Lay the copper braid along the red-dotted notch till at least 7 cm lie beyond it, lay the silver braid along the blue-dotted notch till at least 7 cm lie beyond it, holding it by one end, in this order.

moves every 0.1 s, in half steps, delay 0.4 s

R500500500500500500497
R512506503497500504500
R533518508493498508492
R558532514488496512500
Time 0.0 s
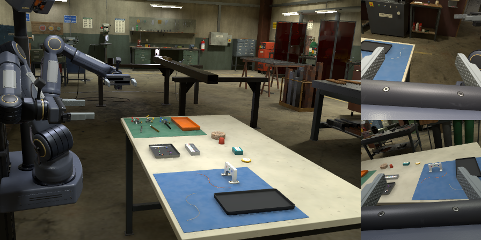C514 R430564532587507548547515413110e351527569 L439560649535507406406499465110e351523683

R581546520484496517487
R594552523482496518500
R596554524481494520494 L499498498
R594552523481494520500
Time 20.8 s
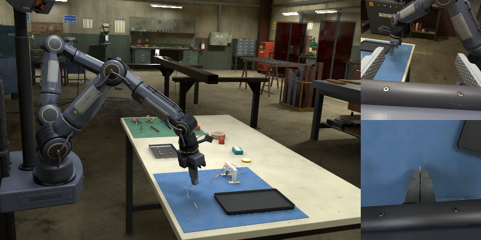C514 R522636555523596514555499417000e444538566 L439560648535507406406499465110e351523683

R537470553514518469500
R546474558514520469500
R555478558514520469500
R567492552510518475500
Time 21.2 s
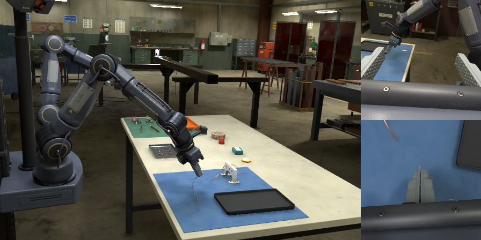C514 R526629561545586523547499412000e438532560 L439560648535507406406499465110e351523683

R577506543508514480500
R569514533505508488500
R553512517503504492500
R526504512
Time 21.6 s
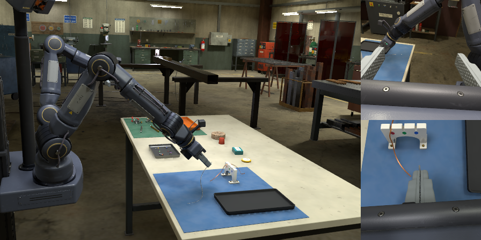C514 R536624573566571524534499406000e437532556 L439560649535507406406499465110e351523683

hold
R500496500
hold
hold
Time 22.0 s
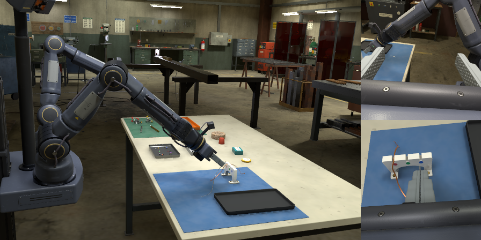C514 R550626580574564521528500404000e447539555 L440560648535507406406499465110e351523683

hold
hold
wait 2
R513502505
R529506510
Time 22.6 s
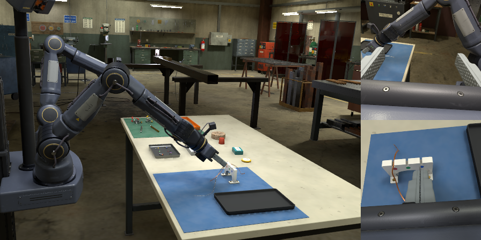C514 R551626581574563521528500404000e448540554 L439560648535507406406499465110e351523683

R536506514
R532502511
R526500507
R521500506
R520498504500502500500
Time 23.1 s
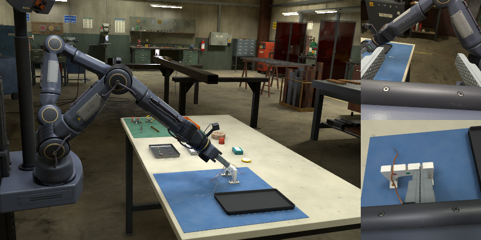C514 R556628582574563521528500404000e450542559 L439560648535507406406499465110e351523683

R518498505
R521498506
R522500505
R523500506
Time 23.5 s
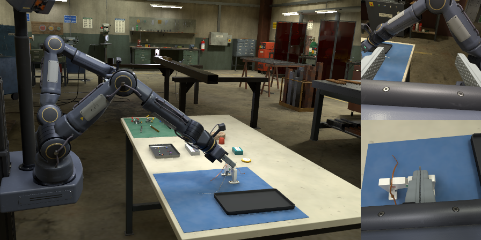C514 R561628583574563521528500404000e453546566 L439560648535507406406499465110e351523683

R525502506500500500500
R530504507499500503500
R535508507500500504500
R538512510499500507500
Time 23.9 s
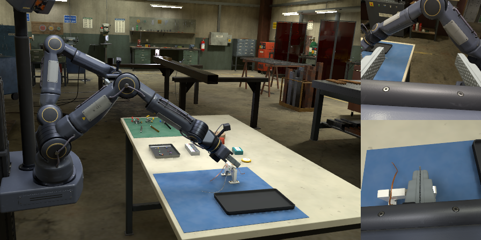C514 R566628585574564521527500404000e455549572 L439560648535507406406499465110e351523683

R540516509497500508500
R541520511495500513500
R541524511495500518500
R529522510495500518500
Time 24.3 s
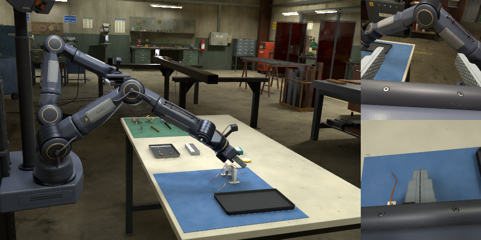C514 R573630586573566521527501404000e459557578 L439560649535507406406499465110e351523683

R515520504496500515500
R504510503497500508500
hold
hold
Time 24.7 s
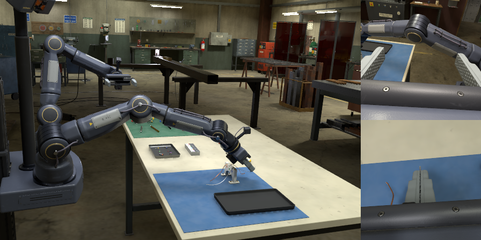C514 R582635589565574519527500404000e466573582 L439560649535507406406499465110e351523683

hold
hold
hold
hold
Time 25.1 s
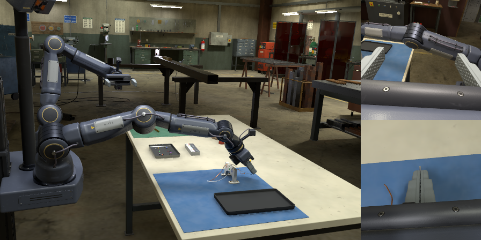C514 R583637590560578517527500404000e470583579 L439560648535507406406499465110e351523683

R496498497
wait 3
R497498499500500500540
hold
hold
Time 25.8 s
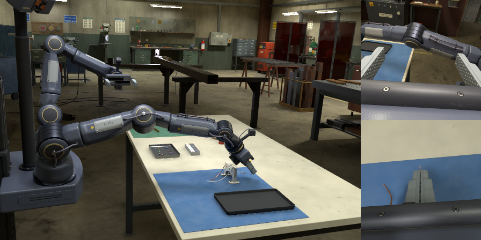C514 R583637589561578517527500404000e470582579 L439560648535507406406499465110e351523683

hold
hold
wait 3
R495484498
R492460497501500497500
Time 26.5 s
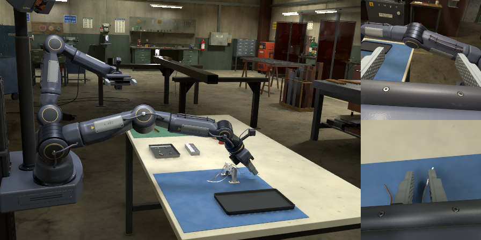C514 R583637589561578517527500404029e470583579 L439560648535507406406499465110e351523683

R482432495503500492508
R466412494504500489500
R445410491503500488534
R425426488503500488500
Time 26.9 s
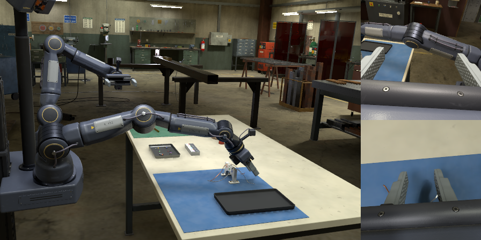C514 R583636589560578517527500404040e469582579 L439560648535507406406499465110e351523683

R412444485504500489540e422388500
R407448483504500489527
R412452483502500490524
R429464488501500493500
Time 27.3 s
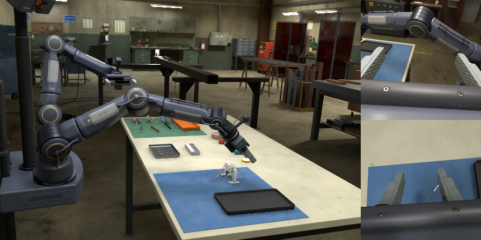C514 R577620588566573519527500404057e461562582 L439560648535507406406499465110e351523683

R454478492502500495500
R478490495
hold
hold
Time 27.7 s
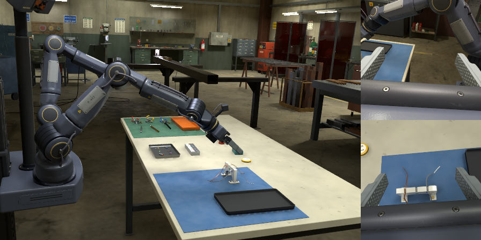C514 R558609585572566521527500404110e444540579 L439560648534507406406499465110e351523683

R499498498
hold
hold
hold
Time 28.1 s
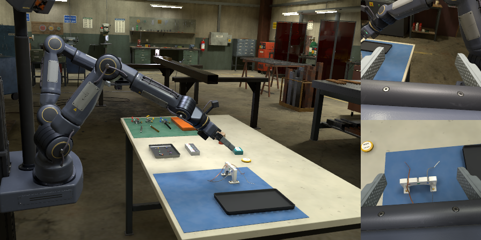C514 R552606584574564521527500404110e438534575 L439560648535507406406499465110e351523683

hold
hold
hold
hold
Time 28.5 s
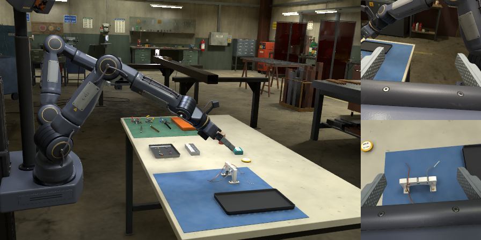C514 R553606584573564521527500404110e439534575 L439560648535507406406499465110e351523683

hold
hold
R497498499
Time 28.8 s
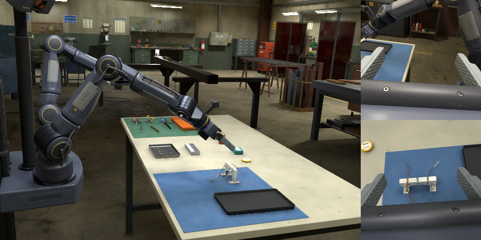C514 R553606584573564521527500404110e439535575 L439560648535507406406499465110e351523683

done
